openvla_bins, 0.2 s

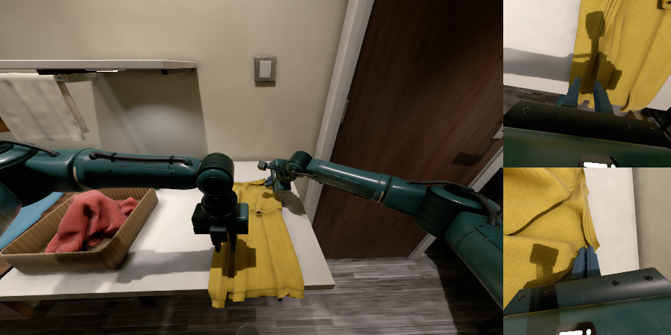R 65 62 665, -35 34 87, -7 -94 34, 3. L -62 189 404, 0 85 53, 100 0 0, 25. Base. Head -1 31. Camera 428, 0 -85 -52

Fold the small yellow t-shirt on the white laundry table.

128 128 128 128 128 128 2 128 129 128 128 128 128 57 128 128 128 128 128
